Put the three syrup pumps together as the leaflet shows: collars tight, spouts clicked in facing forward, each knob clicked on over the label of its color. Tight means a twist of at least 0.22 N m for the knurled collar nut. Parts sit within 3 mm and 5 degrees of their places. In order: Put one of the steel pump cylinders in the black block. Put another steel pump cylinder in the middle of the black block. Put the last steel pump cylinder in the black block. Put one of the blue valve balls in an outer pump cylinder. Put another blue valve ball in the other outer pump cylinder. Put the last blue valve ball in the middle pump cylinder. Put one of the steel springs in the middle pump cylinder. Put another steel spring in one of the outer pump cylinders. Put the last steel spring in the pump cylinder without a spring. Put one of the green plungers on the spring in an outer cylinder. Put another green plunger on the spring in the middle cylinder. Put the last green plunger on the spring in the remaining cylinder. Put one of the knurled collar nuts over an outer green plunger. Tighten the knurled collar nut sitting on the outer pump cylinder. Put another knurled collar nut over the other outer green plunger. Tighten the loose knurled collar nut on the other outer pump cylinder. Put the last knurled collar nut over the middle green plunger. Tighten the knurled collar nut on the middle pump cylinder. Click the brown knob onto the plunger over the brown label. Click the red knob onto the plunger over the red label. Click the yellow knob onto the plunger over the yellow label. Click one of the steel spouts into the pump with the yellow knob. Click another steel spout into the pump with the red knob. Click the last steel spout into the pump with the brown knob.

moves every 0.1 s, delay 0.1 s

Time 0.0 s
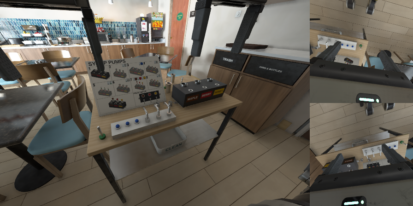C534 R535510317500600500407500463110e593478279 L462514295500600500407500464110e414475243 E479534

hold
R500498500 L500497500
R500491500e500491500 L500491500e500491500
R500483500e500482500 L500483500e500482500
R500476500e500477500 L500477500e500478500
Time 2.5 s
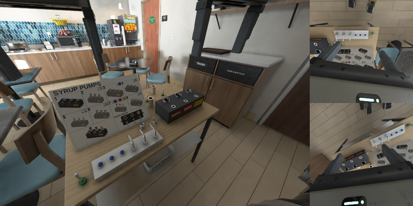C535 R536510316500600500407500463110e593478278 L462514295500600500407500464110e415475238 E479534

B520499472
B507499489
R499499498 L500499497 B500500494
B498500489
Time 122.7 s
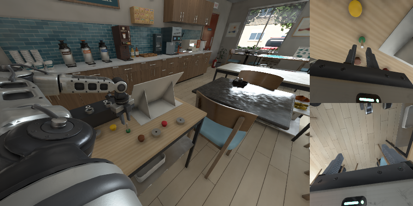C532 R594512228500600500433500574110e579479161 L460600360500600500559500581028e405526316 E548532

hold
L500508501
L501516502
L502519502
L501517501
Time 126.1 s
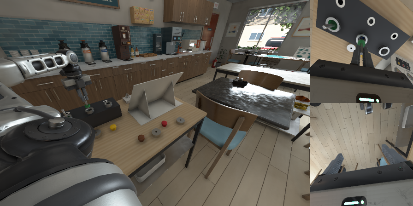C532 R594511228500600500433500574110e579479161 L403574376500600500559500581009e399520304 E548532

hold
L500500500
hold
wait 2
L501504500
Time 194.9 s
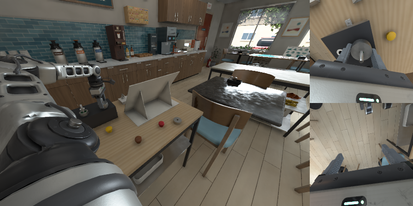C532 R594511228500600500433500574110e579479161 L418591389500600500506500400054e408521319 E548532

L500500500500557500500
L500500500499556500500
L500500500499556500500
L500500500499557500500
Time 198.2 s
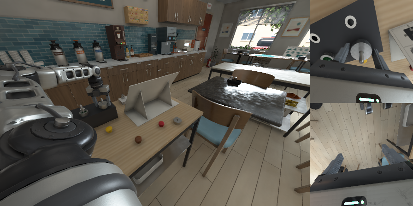C532 R594511228500600500433500574110e579479161 L418591389500600500598500522064e407526318 E548532

L500500500500444500500
L500500500500443500500
L499500500500443500500
L500500500500444500500
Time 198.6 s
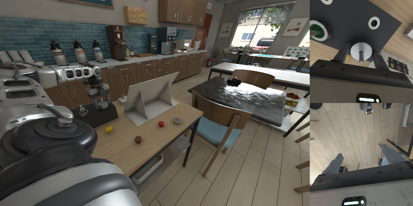C532 R594511228500600500433500574110e579479161 L418592389500600500550500587064e407525318 E548532

L500500500500444500500
L501500500500444500500
L500500500500443500500
L500500500500443500500
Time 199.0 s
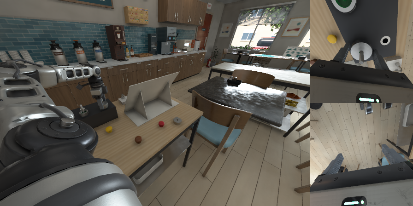C532 R594511228500600500433500574110e579479161 L418592389500600500470500595064e407524318 E548532

L500499500500444500500
L500500500500444500500
L500500500500444500500
L500500500500444500500
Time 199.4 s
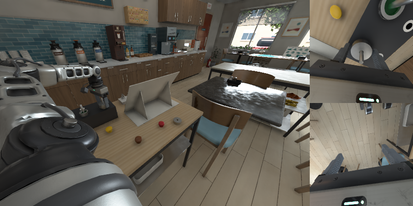C532 R594511228500600500433500574110e579479161 L418591389500600500409500541064e407523319 E548532

L500500500500443500500
L500500500500443500500e500501500
L500500500500444500500
L500500500500444500500
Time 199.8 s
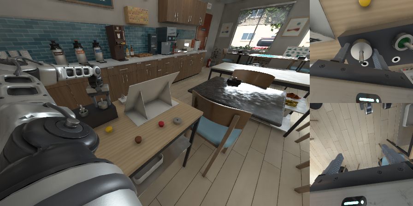C532 R594511228500600500433500574110e579479161 L418591389500600500405500469064e408523319 E548532

L500500500500444500500
L500500500500444500500
L500500500500444500500
L500500500500443501500
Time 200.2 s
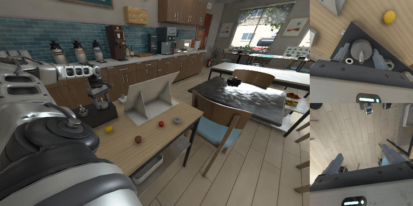C532 R594511228500600500433500574110e579479161 L418591389500600500458500409064e408522319 E548532

L500500500500443501500
L500500500501444500500
L500500500501444500500
L500500500500444500500
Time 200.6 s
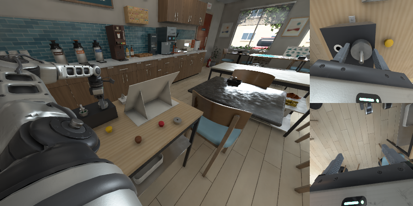C532 R594511228500600500433500574110e579479161 L418591389500600500549500413064e408520319 E548532

L500500500500456500500
L500500500500478500500
hold
hold
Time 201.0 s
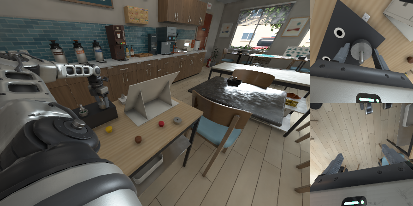C532 R594511228500600500433500574110e579479161 L418591389500600500590500457064e409519319 E548532

hold
L500500500500500500480
hold
hold
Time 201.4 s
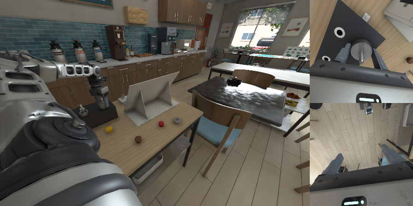C532 R594511228500600500433500574110e579479161 L418591389500600500590500457054e409519319 E548532

hold
L500500500500513500500
L500500500500535500500
L500500500500550500500
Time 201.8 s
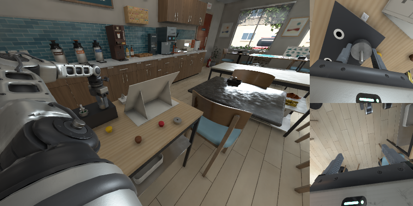C532 R594511228500600500433500574110e579479161 L418591389500600500583500445055e409520319 E548532

L500500500500555500500
L500500500500557500500
L500500500500557500500
L500500500500556500500
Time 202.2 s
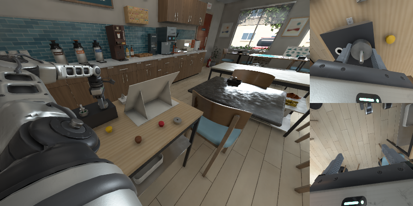C532 R594511228500600500433500574110e579479161 L418591389500600500516500401055e408521319 E548532

L500500500500556500500
L500500500499557500500
L500500500499557500500
L500500500499556500500
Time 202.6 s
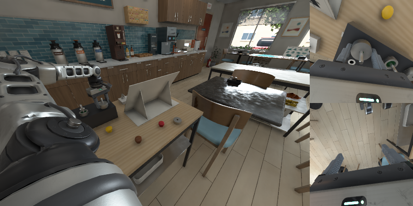C532 R594511228500600500433500574110e579479161 L418591389500600500447500416055e408521319 E548532

L500500500499556500500
L500500500499556500500
L500500500499556500500
L500500500499557500500
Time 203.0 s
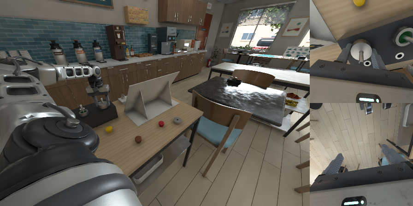C532 R594511228500600500433500574110e579479161 L418591389500600500402500483055e408522318 E548532

L500500500500557500500
L500500500500556500500
L500500500500556500500
L500500500500557500500
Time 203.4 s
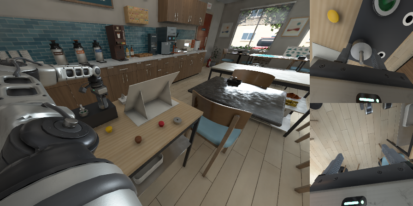C532 R594511228500600500433500574110e579479161 L418592389500600500428500569055e407523318 E548532

L500500500500557500500
L500500500500556500500
L500500500500556500500
L500500500500557500500
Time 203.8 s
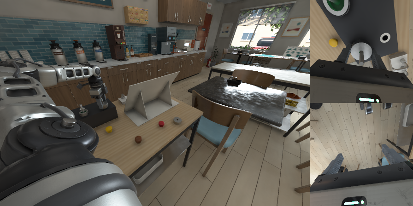C532 R594511228500600500433500574110e579479161 L418592389500600500503500600055e407524318 E548532

L500500500500557500500
L500500500500556500500
L500500500500556500500
L500500500500556500500e499504500
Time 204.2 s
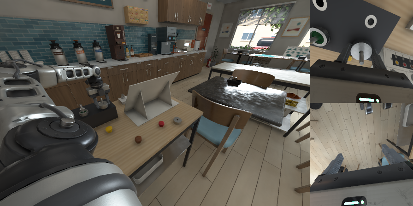C532 R594511228500600500433500574110e579479161 L418592389500600500576500565055e407524318 E548532

L500500500500556500500
L500500500500544500500
L500500500500522500500
hold
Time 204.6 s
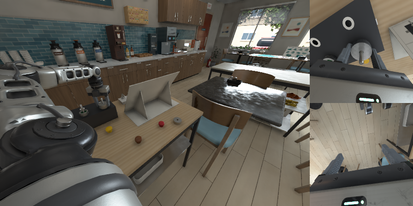C532 R594511228500600500433500574110e579479161 L418592389500600500600500504055e407526318 E548532

hold
L500500500500500500510
hold
hold
